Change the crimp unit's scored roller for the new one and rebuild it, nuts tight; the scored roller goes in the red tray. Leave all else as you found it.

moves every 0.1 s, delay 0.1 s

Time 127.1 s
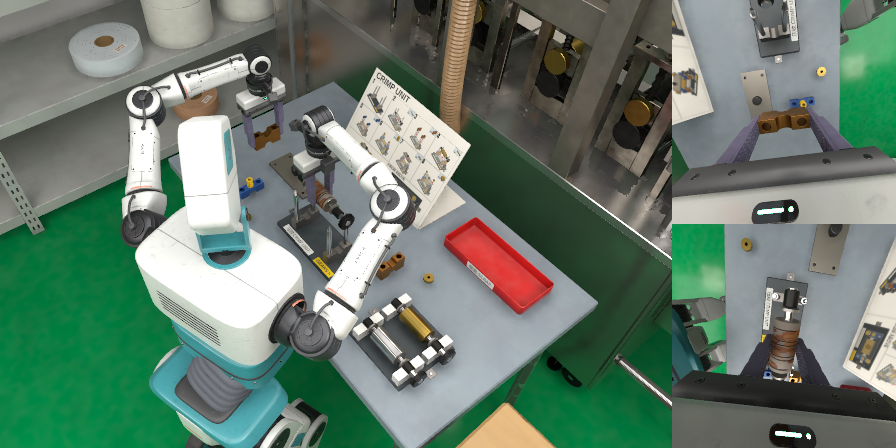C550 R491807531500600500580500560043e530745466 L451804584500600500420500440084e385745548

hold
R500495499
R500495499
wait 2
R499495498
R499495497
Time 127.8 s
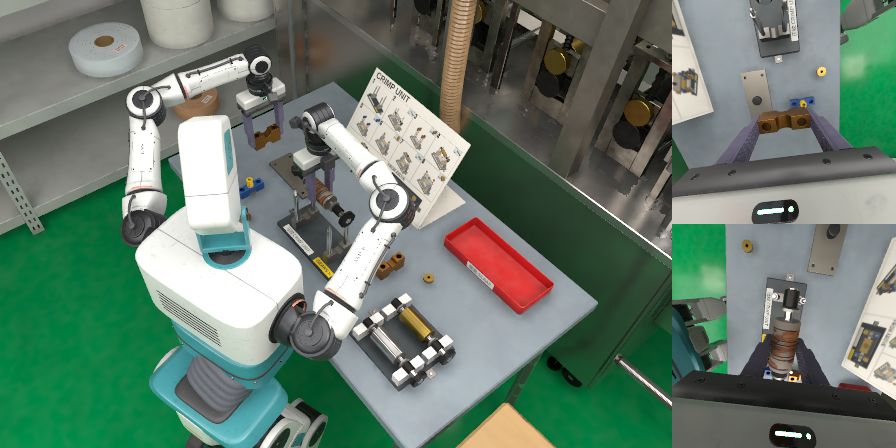C550 R491806531500600500580500560043e530745466 L451804584500600500420500440084e385745548

hold
hold
hold
R509495497
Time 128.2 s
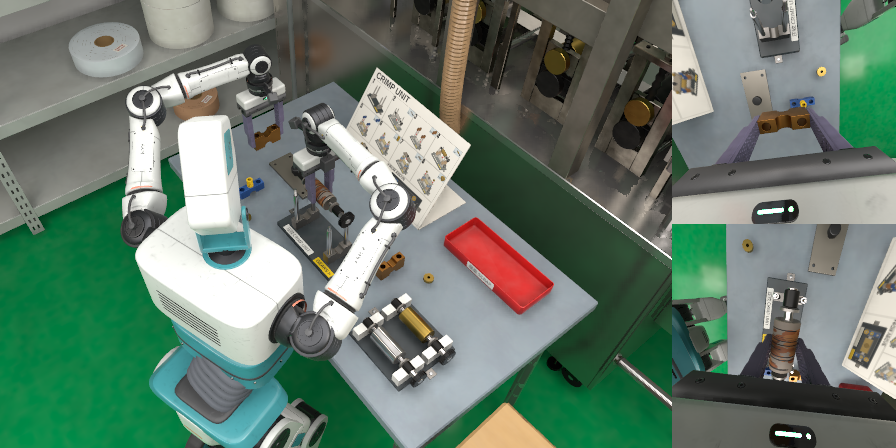C550 R491806530500600500580500560043e530745466 L451804584500600500420500440084e385745548

R519495495
R534495492500500499500
R543495490500500498500
R546495489500501498500e522499478
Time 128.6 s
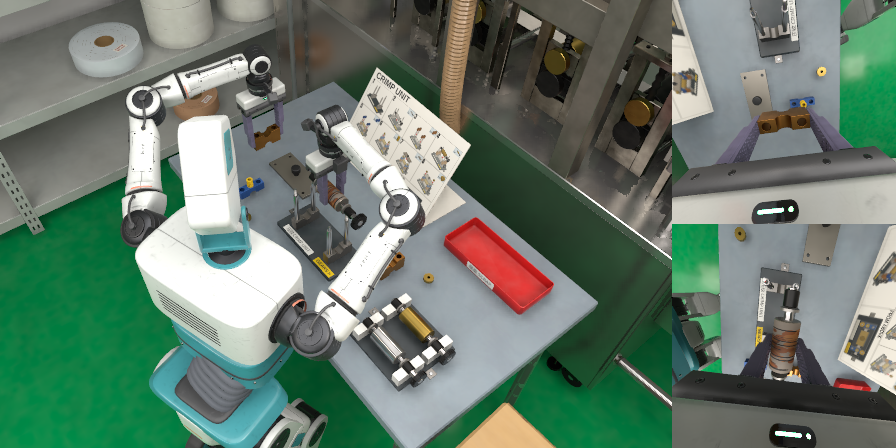C550 R504806528501600501580499560043e538746461 L451804584500600500420500440084e385745548

R541495490e518500481
R530496493500500498500e512500486
R520498495e508501491
R518500495e508502491
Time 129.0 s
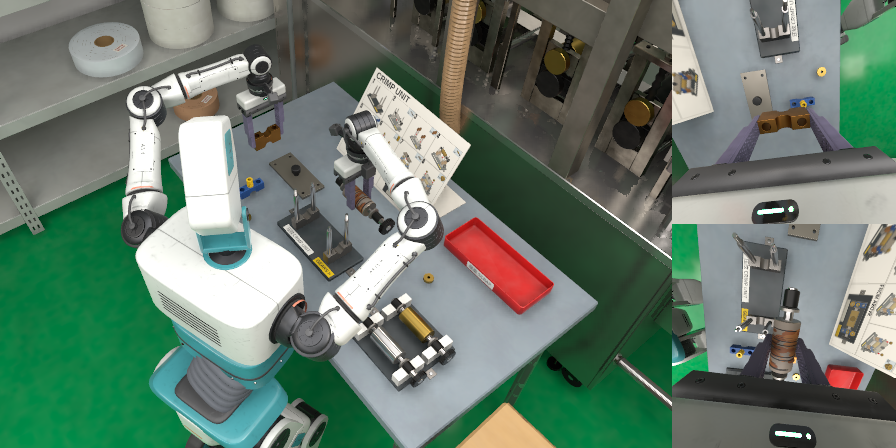C550 R518807525502600502580497560043e545747454 L451804584500600500420500440084e385745548

R525502494500500499500e510503489
R536507492e514506484
R544510490500501498500e517509480
R548511489500501498500e517511480
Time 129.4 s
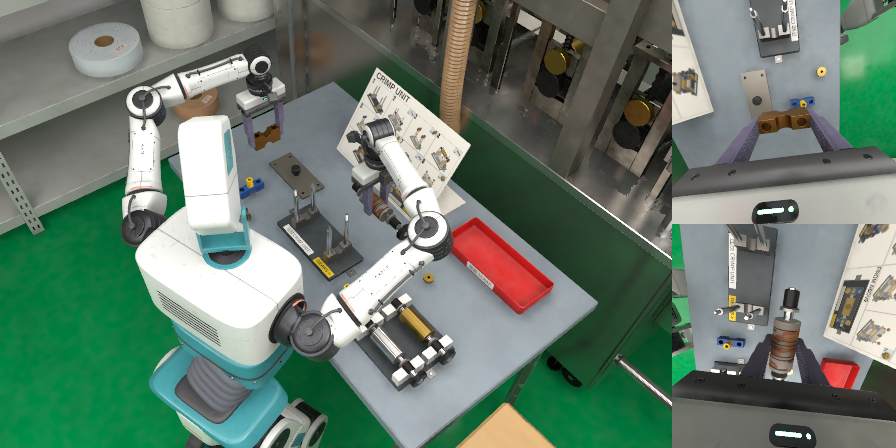C550 R533812522503600502580496559043e551750448 L451804584500600500420500440084e385745548

R548510489e514508481
R548511489500501498500e512508483
R548511489501501498500e512510482
R548510490501500498500e510510485
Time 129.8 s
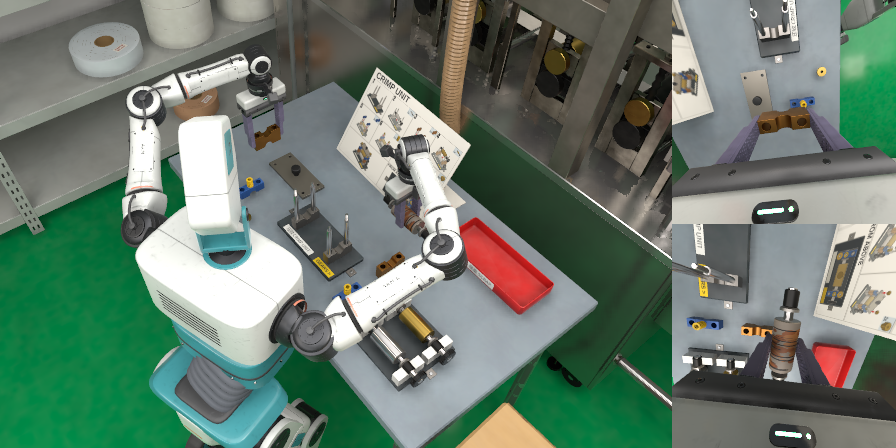C550 R557820517505600504581494559043e557755440 L451804584500600500420500440084e385745548

R548511489500500498500e508510487
R548511489500501498500e506508490
R549511489500501498500e504507492
R549510490501500498500e504509494
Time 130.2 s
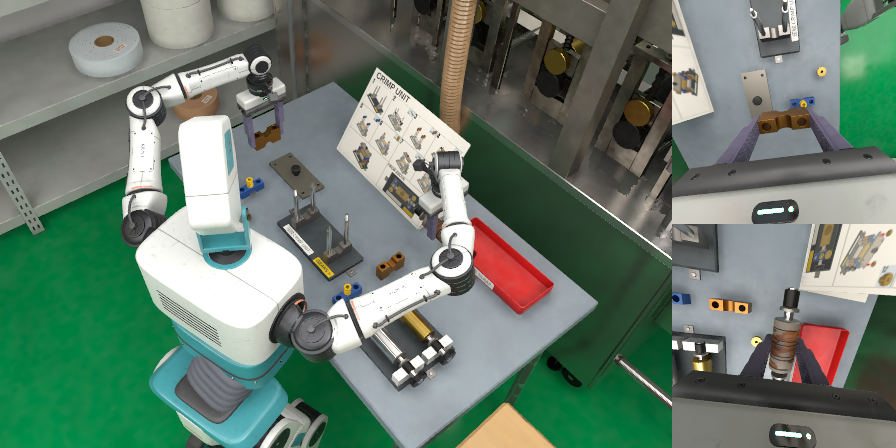C550 R576827513506600505581492558043e561760435 L451804584500600500420500440084e385745548

R548510490501500498500e503511497
R548510490e501511501
R548510489500501497500e499509505
R545509490e497510510
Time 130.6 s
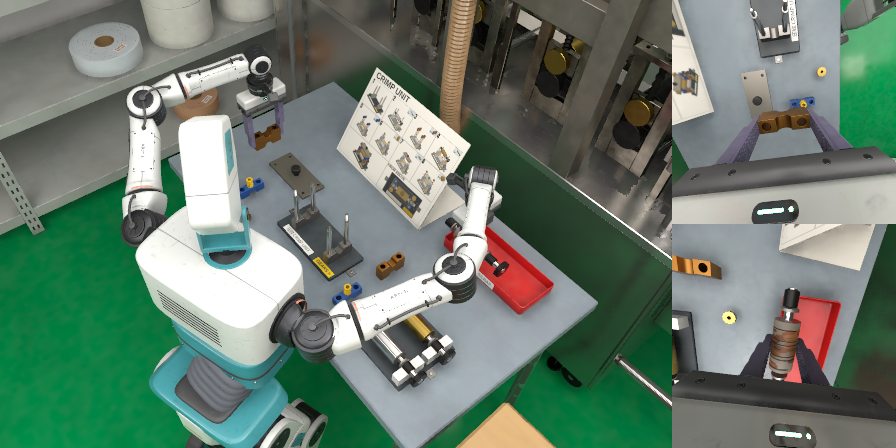C550 R598834509508600506581490558043e562766436 L452804584500600500420500440084e385745548

R541508491500500498500e495512513
R531504494501500498500e496509514
R520501496e495504510
R508497499e497502508
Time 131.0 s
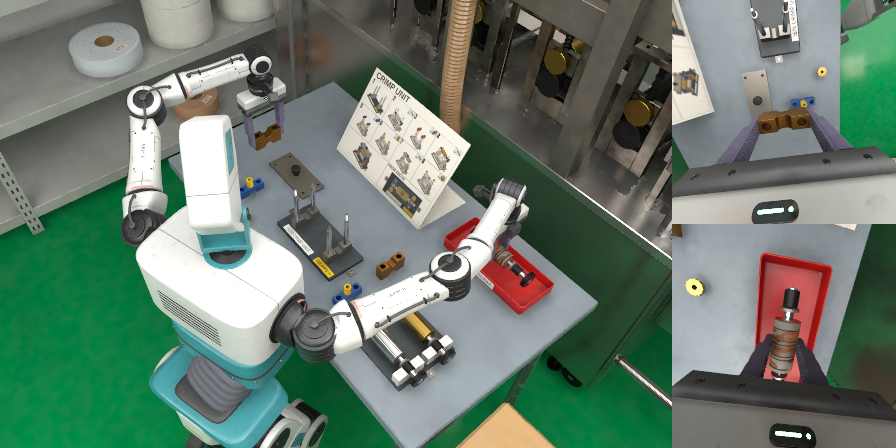C550 R612839505509599507581489558043e560771441 L452804584500600500420500440084e385745548

R501493501e498499505
Re499498501
hold
hold
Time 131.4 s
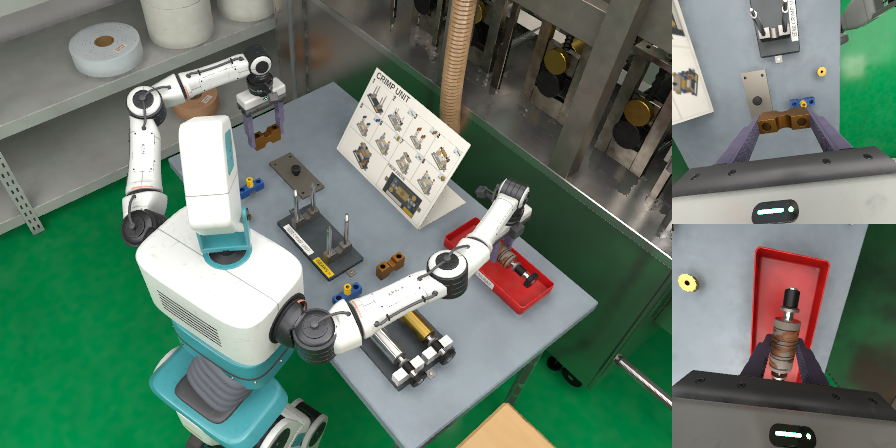C550 R613839506509599507581488558043e560771442 L451804584500600500420500440084e385745548

hold
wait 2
R499492500
R499492501
hold
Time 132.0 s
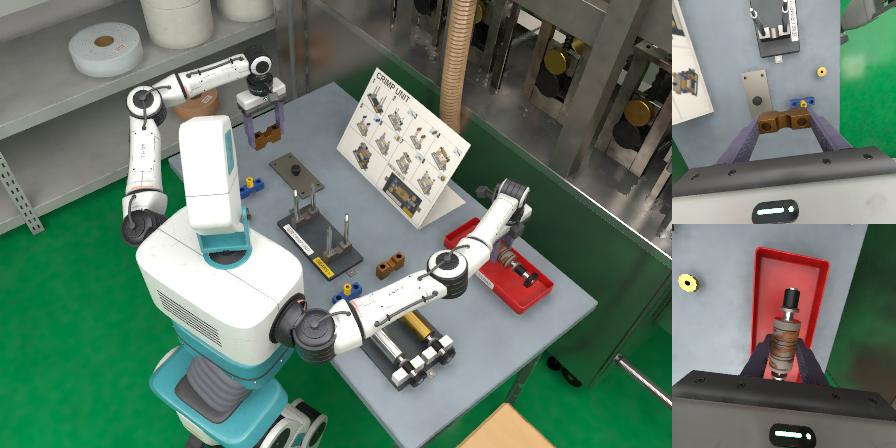C550 R613839506509599507581488558043e559771443 L452804584500600500420500440084e385745548

hold
hold
R501495499501499498500
R503497499502499497500e504495490
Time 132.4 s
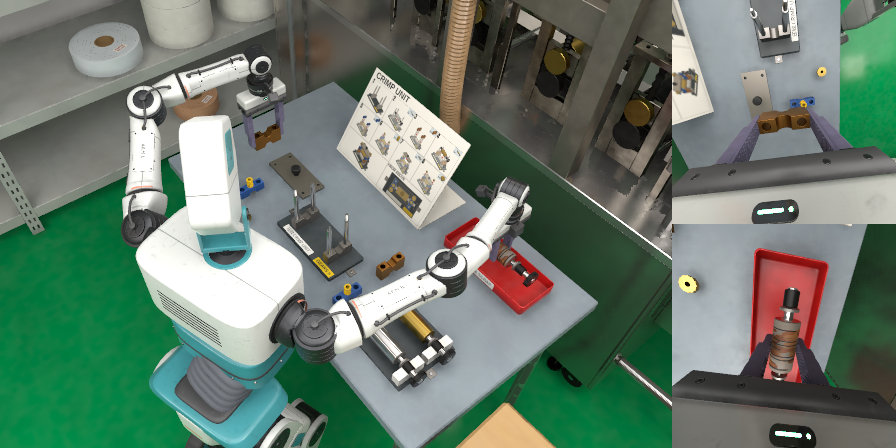C550 R613839507510599508580487558043e560771442 L451804584500600500420500440084e385745548

R502505498501499497500
R500513498
R498519499
R499518500
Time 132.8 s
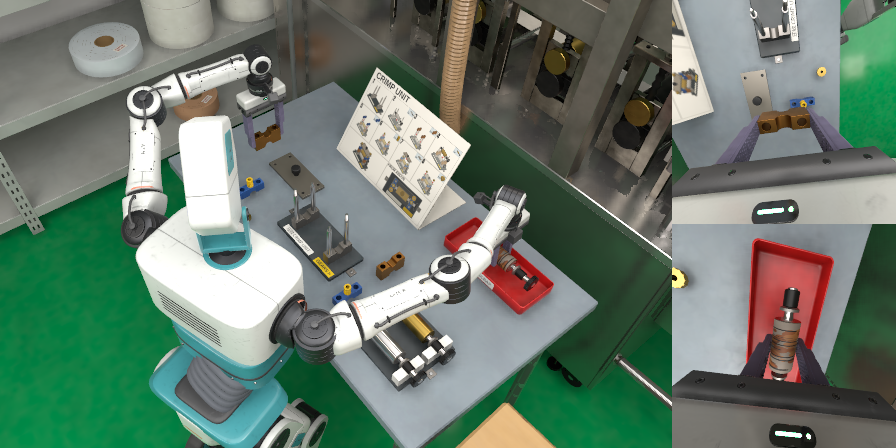C550 R614846506512599509579485559043e561774440 L451804584500600500420500440084e385745548

R499512500
R499505500
R499498499
R499495499
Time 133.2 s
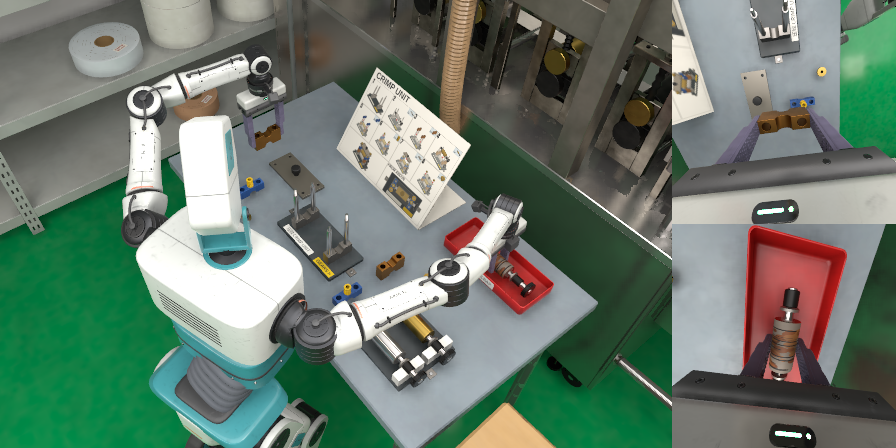C550 R614852506512599509579485559043e561776440 L451804584500600500420500440084e385745548

hold
hold
R500500499500500500511
hold
hold
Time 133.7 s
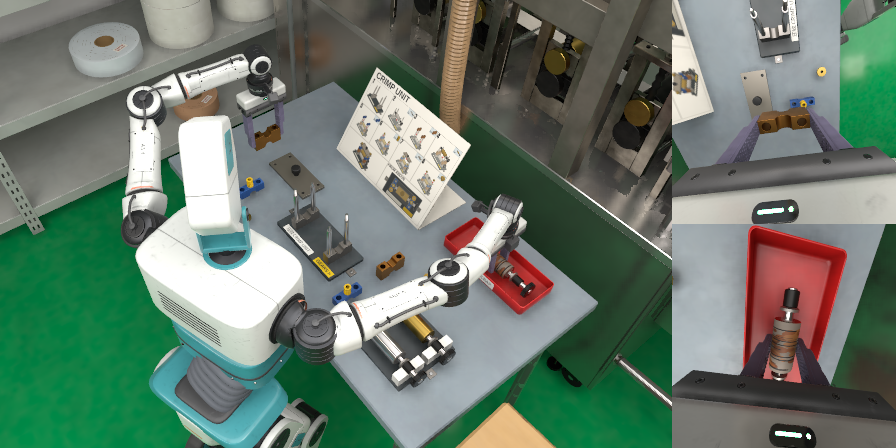C550 R614852506512599509580485559043e560777441 L451804584500600500420500440084e385745548

hold
hold
R499501499
R499496499
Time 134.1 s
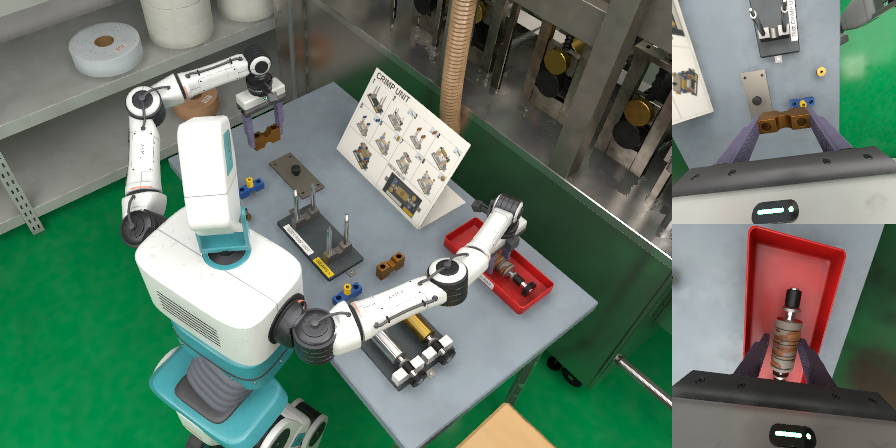C550 R614851506512599509579485559054e561777441 L451804584500600500420500440084e385745548

R498488498
R497479497
R497473497
R498474498
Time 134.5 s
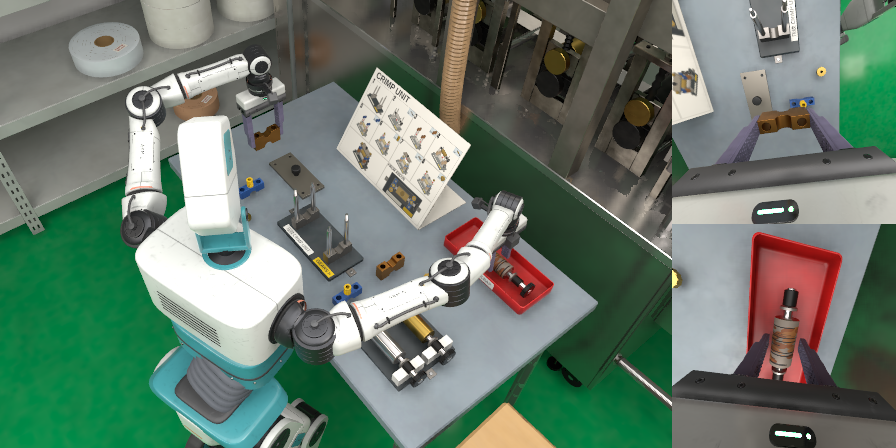C550 R613845506512599509579485559054e562772438 L451804584500600500420500440084e385745548

R498480498
R493487495500500501506
R486492488499500502500
R477495480498500502500
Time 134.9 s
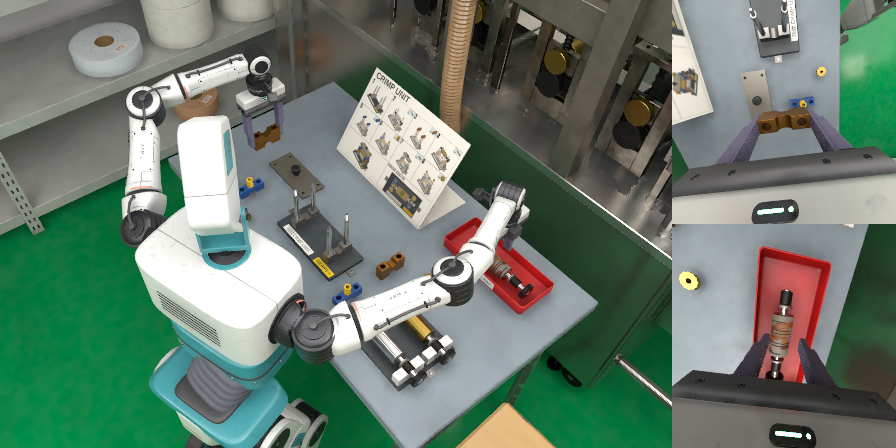C550 R611837504511599509580486559054e563769433 L451804584500600500420500440084e385745548

R467498472497500503500
R461499468497500504500e507491458
R459499466497500505500
R458499466497500505500
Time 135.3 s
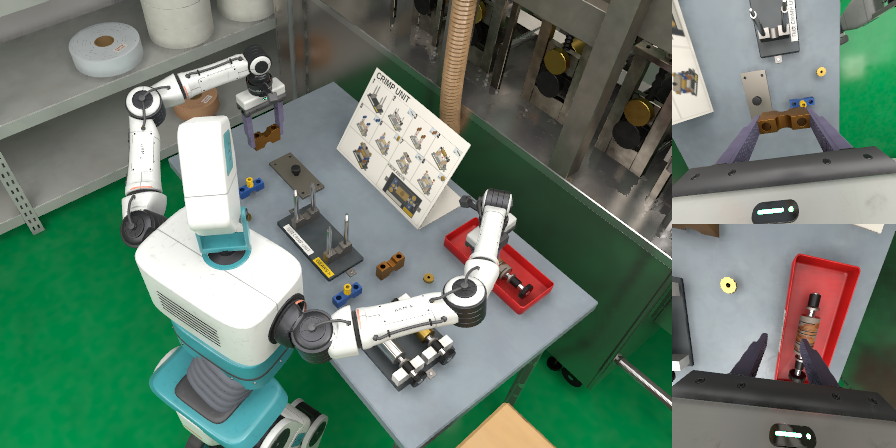C550 R596836492508600505580491559060e566765415 L451804584500600500420500440084e385745548

R458500466497500505500
R458499466496500506500
R458499466496500506500
R458499466497500505500
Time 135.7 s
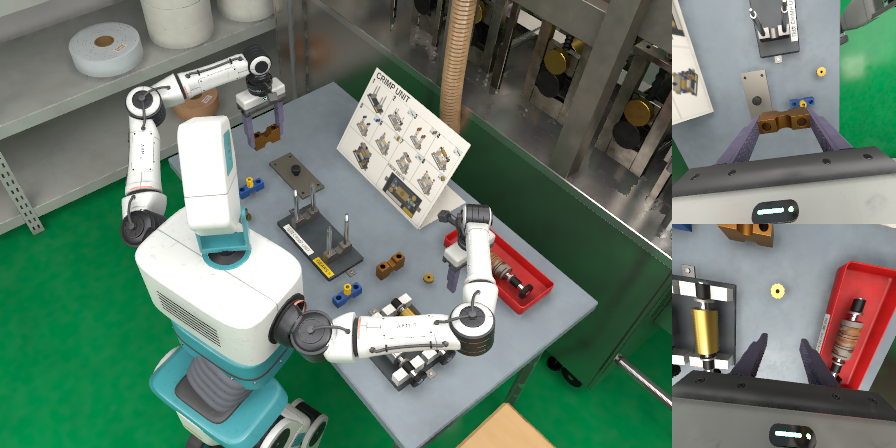C550 R578836477501600501580499560060e567766401 L451804584500600500420500440084e385745548

R458499466497500505500
R458499466496500505500e496503476
R458499466496500505500e495503477
R458499466496500505500e494503475
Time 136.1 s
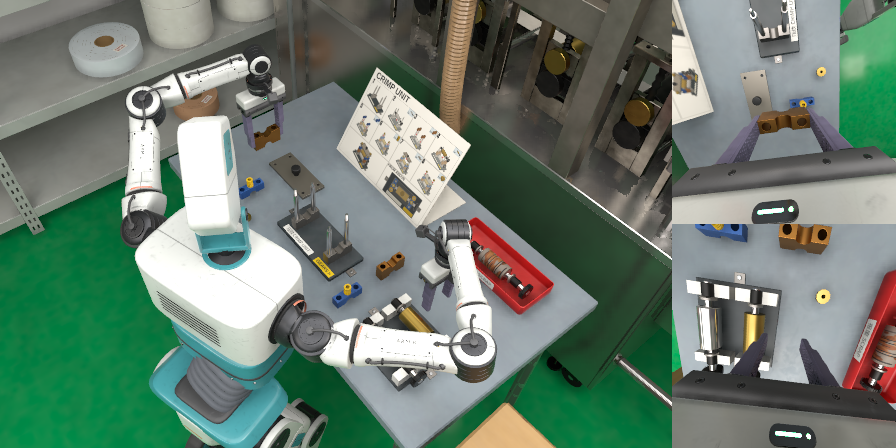C550 R560836463496600496580506560060e565768389 L451804584500600500420500440084e385745548

R459499466496500505500
R460499468497500505500
R462499469497500505500
R468499474497500505500
